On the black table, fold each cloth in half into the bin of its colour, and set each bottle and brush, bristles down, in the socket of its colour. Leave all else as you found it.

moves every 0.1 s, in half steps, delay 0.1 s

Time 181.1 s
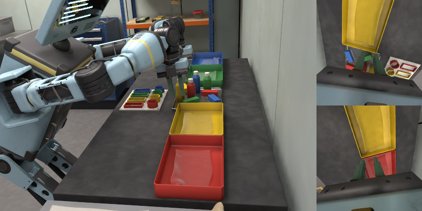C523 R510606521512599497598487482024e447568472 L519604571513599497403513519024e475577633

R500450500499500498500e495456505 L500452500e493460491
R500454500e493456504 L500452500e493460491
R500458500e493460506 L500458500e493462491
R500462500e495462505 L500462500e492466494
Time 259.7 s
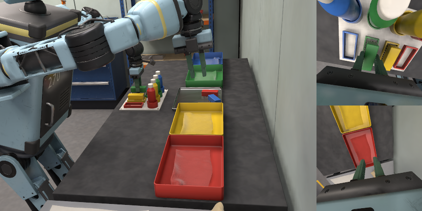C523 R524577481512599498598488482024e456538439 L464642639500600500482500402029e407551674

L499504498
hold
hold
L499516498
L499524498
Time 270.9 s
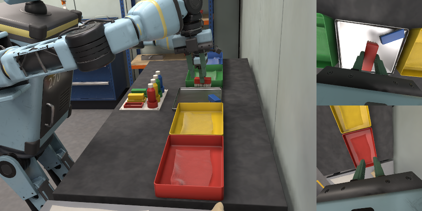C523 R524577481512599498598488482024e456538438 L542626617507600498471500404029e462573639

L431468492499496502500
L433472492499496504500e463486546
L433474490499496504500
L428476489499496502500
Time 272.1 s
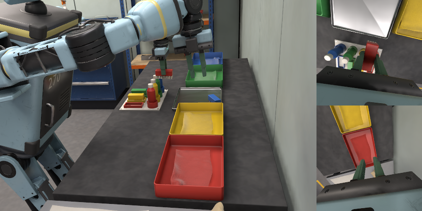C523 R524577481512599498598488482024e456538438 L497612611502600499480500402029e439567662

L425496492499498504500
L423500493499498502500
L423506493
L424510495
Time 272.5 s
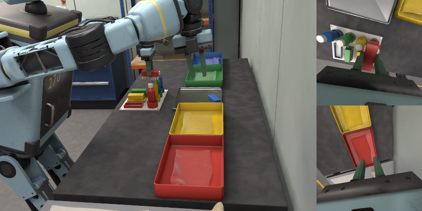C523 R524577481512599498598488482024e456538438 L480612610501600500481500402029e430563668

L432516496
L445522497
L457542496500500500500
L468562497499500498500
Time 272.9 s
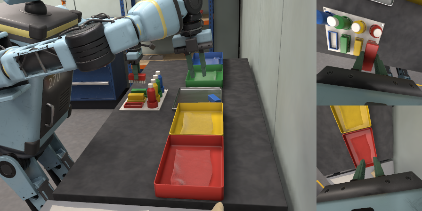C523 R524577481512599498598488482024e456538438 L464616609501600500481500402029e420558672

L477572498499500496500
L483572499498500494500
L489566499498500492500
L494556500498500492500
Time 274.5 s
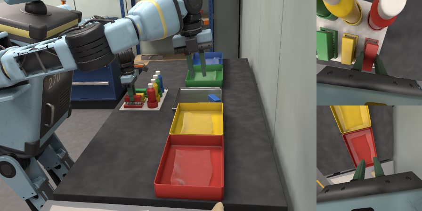C523 R524577481512599498598488482024e456538438 L459642608508600498481500402029e418562672

L500508500
hold
hold
hold
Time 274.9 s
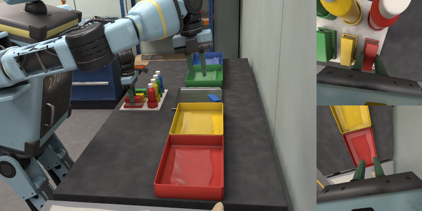C523 R524577481512599498598488482024e456538438 L459643608508600498481500402029e419563672

L500504500
L500508500
L500510500
L500508500
hold
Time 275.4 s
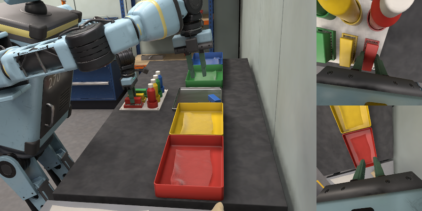C523 R524577481512599498598488482024e456538438 L459644608508600498481500402029e419563671

L499502498
hold
L500500500
hold
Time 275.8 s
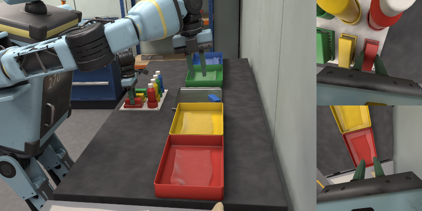C523 R524577481512599498598488482024e456538438 L459645608508600498481500402029e419564671

L500502500
hold
L500502500
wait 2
L500502500499498498515
hold
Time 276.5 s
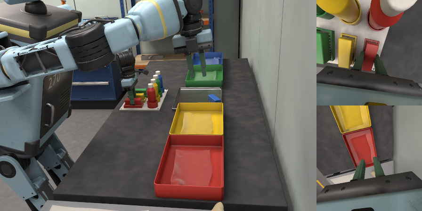C523 R524577481512599498598488482024e456538438 L459645608507600498481500402029e419564671

hold
hold
hold
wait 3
L500486500501500502500
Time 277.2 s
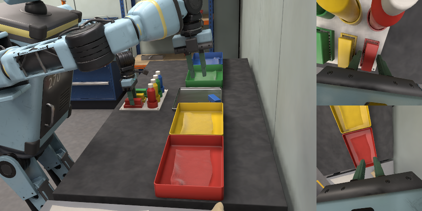C523 R524577481512599498598488482024e456538438 L459646608508600498482500402044e419564671

L500470500
L500452500501502504500
L502438501502502508500
L510426499503504510500
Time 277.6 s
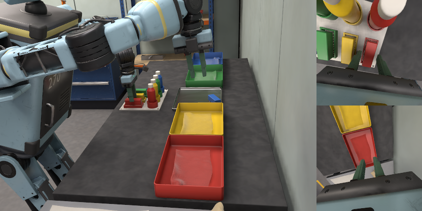C523 R524577481512599498598488482024e456538438 L459638608506600499481500402044e418561672

L522420498503506510500
L538422495502512508500
L550430494501518504500e538506487
L562452493500526500500e545510483
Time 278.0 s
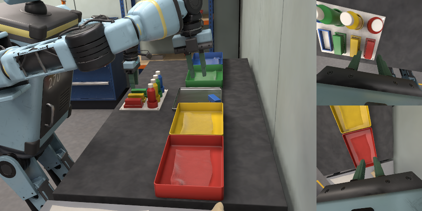C523 R524577481512599498598488482024e456538438 L465621607500600500474500403044e423561670

L573474492500532500500e550518480
L578490490500534500500
L585494491500534500500
L585498491500534500500
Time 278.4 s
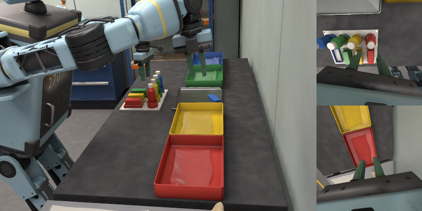C523 R524577481512599498598488482024e456538438 L481615605500600500452500412044e435566664

L584498489500534500500
L582502489502534499500
L584504489502534499500
L586506488500534500500
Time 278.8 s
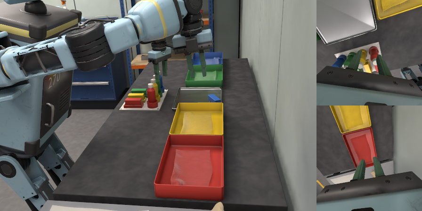C523 R524577481512599498598488482024e456538438 L500615603499600500431500428044e448570655

L588506488499534498500
L586508488499532498500
L587506490499530498500e552496448
L587508490502526499500
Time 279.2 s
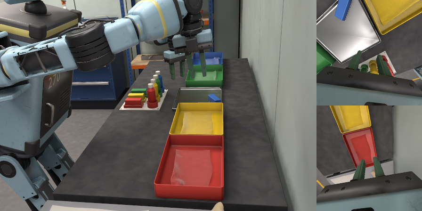C523 R524577481512599498598488482024e456538438 L519616600499600499415499448044e459571644

L588508489501520498500
L590510487499518498500
L588512489499518498500
L580510490501518498500
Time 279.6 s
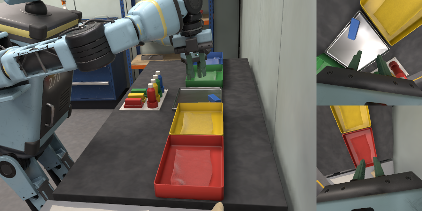C523 R524577481512599498598488482024e456538438 L538618598499600499408499462044e470570628

L570510491502516499500
L552508494502510499500
L536506496501506498500
L519502501
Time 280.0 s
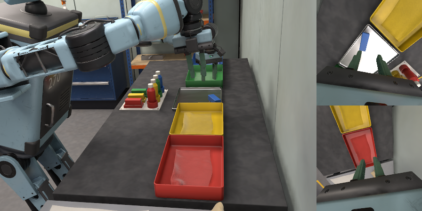C523 R525577480512599498598488482024e456538438 L552620596499600500404499472044e477566611

L507502502499502498500
L502500501
hold
hold
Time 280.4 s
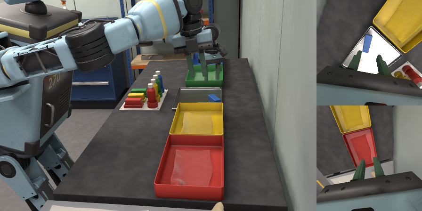C523 R524577481512599498598488482024e456538438 L553620596500600500404500473044e477566610

R500504500 L500504500
R500520500501500502500e508520498 L498522501501500502500e502526501
R502542499501500504500e514546492 L496544501501500504500e507564509
R502558499e519564486 L498560499e507590517
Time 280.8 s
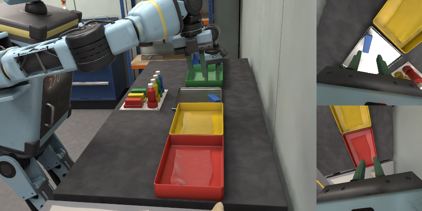C523 R524581481511599498598489482024e458543438 L553623596499600500404499473044e478573610

R502550499e517562485 L502550501500498500500e505588517
R498536501e513552486 L502536501e503576512
R498528501499500498500e511548488 L501526502499500498500e505570509
R500516500499500498500e510542493 L502514499499500498500e506564507
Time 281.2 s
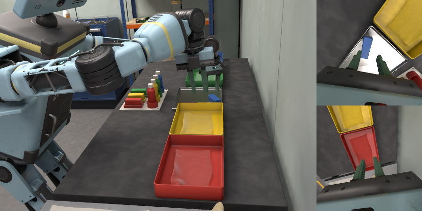C523 R525591481510599498598490482024e460554435 L553634596498600500404498472044e479587612

R498500501499500498500e505522496 L504498499499500496500e504538501
R498492501499500498500
hold
hold
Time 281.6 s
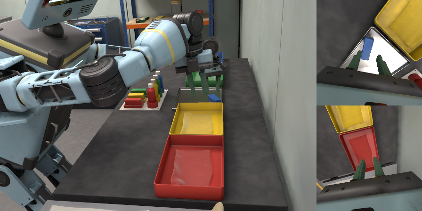C523 R524592481512599498598487482024e461559434 L554634596501600499404501473044e480595613

hold
L506516500
L513530501
L511534501501502502500
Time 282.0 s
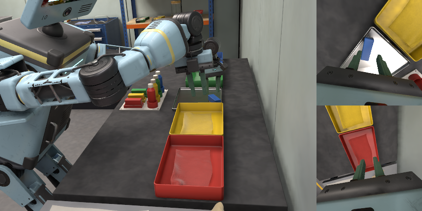C523 R524592481512599498598488482024e461559434 L554637596500600500404500473044e480595611

L506534500
L502536499
L500536500
L498522501
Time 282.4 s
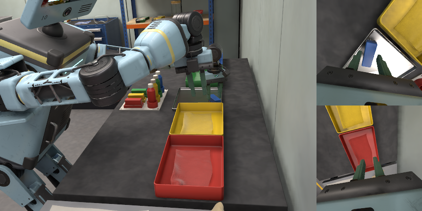C523 R524592481512599498598488482024e461559434 L555644596499600500404499473044e480597609

hold
hold
hold
L501500502500500500493
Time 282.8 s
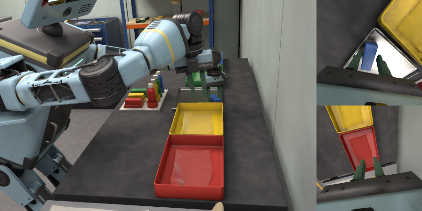C523 R524592481512599498598488482024e461559434 L555646596499600500404499473044e480598609

hold
L500500500500500500493
L500500500500500500493
L500500500500500500493
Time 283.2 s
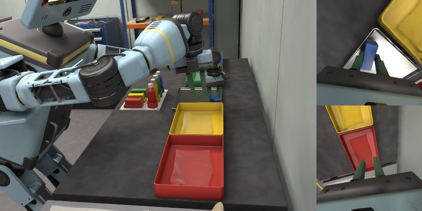C523 R524592481512599498598488482024e461559434 L555646596499600500404499473030e480597609

L500500500500500500493
hold
L500500500500500500493
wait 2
L500490500
L500476500
L502460499
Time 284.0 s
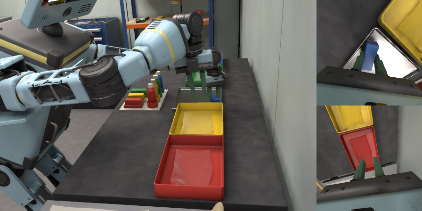C523 R524592481512599498598488482024e461559434 L555646596499600500404499473029e480597609

L498454501500498500500
L490452507502488499500
L479452514502478499500
L463456525500474500500
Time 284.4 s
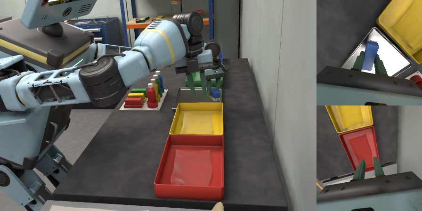C523 R524592480512599498598488482024e461559434 L554636597500600500405500470029e480595612

L449458533498474501500e473512566
L439464540498474501500e465504581
L437468541500474500500e461494582
L441470540501476502500e461486575
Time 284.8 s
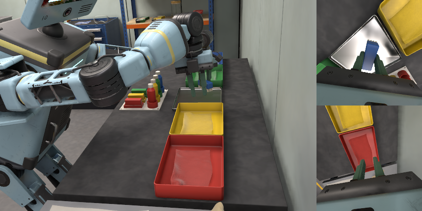C523 R524592481512599498598488482024e461559434 L542626605501600500414501450029e472596630

L442474537499476502500e462480571
L444476537498476501500e459474568
L446476538500476500500e458466564
L445478541501476502500e453462563
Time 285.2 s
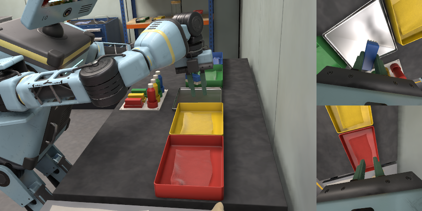C523 R524592481512599498598488482024e461559434 L531621612500600500423501436029e465593641

L445480541500476500500e449462562
L445480541498476501500e445462557
L444484539498476501500
L444486539500476500500
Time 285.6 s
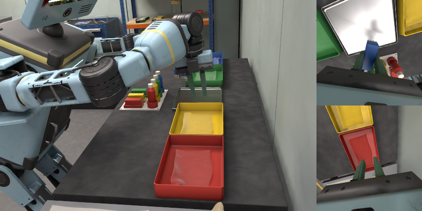C523 R524592481512599498598488482024e461559434 L518616622500600500438500422029e451583657

L444488539501478502500
L443488541500478500500
L443490541500478500500
L441492542500478500500
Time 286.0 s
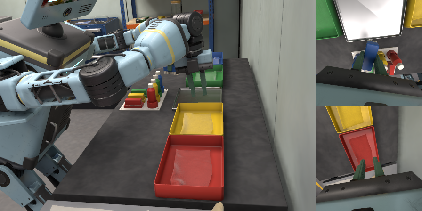C523 R524593481512599498598488482024e461559434 L505613630500600500452500412029e438579666

L442492539500478500500
L442494539500478500500
L442496539499478502500
L439498542499482502500
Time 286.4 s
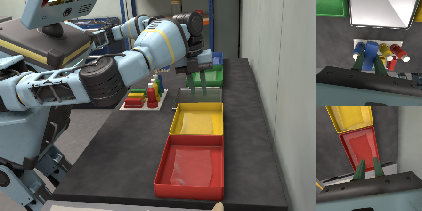C523 R524592481512599498598488482024e461559434 L492612639500600501468501405029e422570672

L437502543500488500500
L435506543500490500500
L439510540500490500500
L449518533500492500500
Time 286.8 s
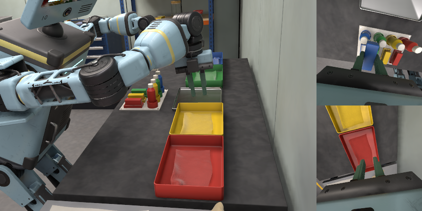C523 R524592481512599498598488482024e461559434 L478613648500600500478500402029e404558673

L460526526500494500500
L468544519
L475562513
L482570509e496502499
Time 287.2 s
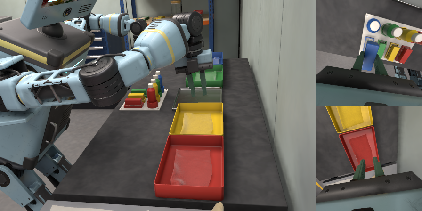C523 R524592481512599498598488482024e461559434 L471619653500600500482500402029e397553672

L489570505e505510503
L494564502e511512503
L496554499
L496540499
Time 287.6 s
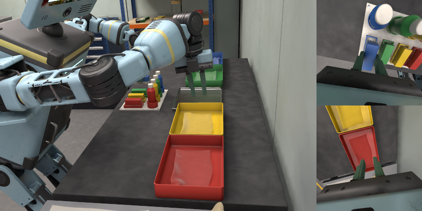C523 R524592481512599498598488482024e461559434 L468634655500600500482500402029e398554672

L498526501
L500514500
hold
hold
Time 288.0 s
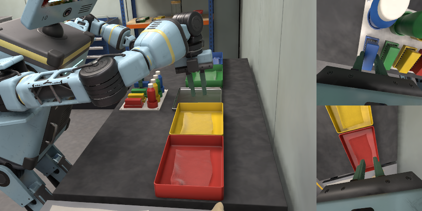C523 R524592481512599498598488482024e461559434 L467641655500600500482500402029e399555672

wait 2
L500500500500502500500
L501502502
L501506502
L500508500
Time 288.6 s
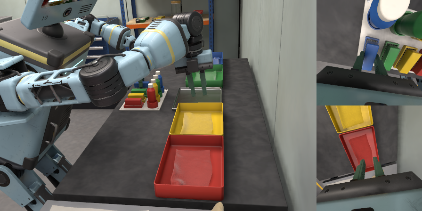C523 R524592481512599498598488482024e461559434 L468642655500600500481500402029e400556672

L500508500
L500508500
hold
L498502501
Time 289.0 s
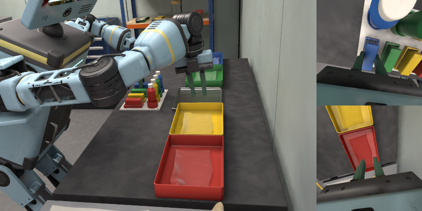C523 R524592481512599498598488482024e461559434 L468643655500600500481500402029e400556673

hold
hold
L500504500
L502508499
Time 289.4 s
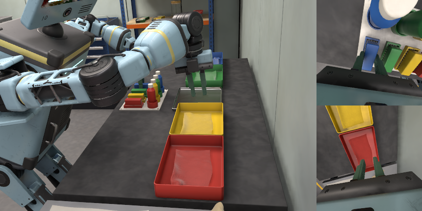C523 R524592481512599498598488482024e461559434 L467644655500600500481500402029e400556673

L502510499
L500510500
hold
hold
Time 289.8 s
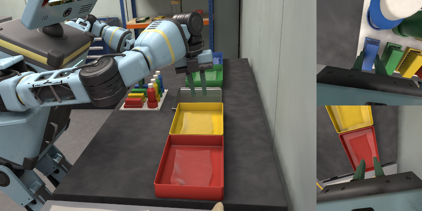C523 R524592481512599498598488482024e461559434 L468646655500600500481500402029e401557673

hold
L500500500500500500515
hold
hold
hold
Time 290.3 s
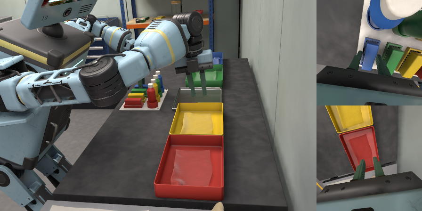C523 R524592481512599498598488482024e461559434 L468646655500600500481500402044e401557673

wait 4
L500476500
L500452500
L500442500
L500448500
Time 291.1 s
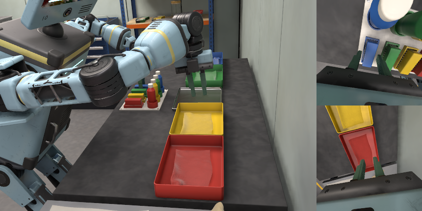C523 R524592481512599498598488482024e461559434 L468640655500600500481500402044e399555672

L500468500
hold
hold
hold
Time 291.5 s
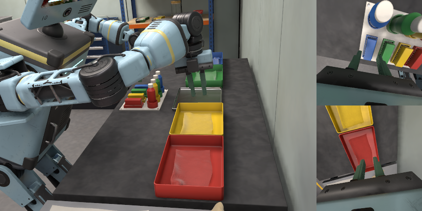C523 R524592481512599498598488482024e461559434 L467633655500600500481500402044e397553672

L500500500
R500498500500500500540 L500496500500500500540
R496488501500500500540 L502482499500500500540
R488474501500500500540e495476495 L502466499500500500540e492502500
R480456502500500500540e490458494 L502446499500500500540
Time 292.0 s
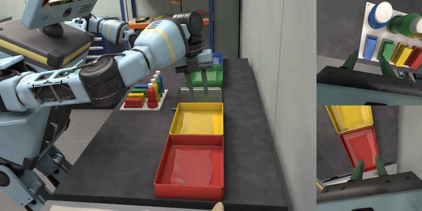C523 R524591481512599498598488482048e461557434 L468630655500600500481500402075e396553672

R476446503500500500540e485452492 L503430497500500500527
R473444501500500500540e484450494 L506424492499498498500e495494497
R473444501e482448495 L511426488498498494500e491500498
R473448501e480452495 L514430482497500490500
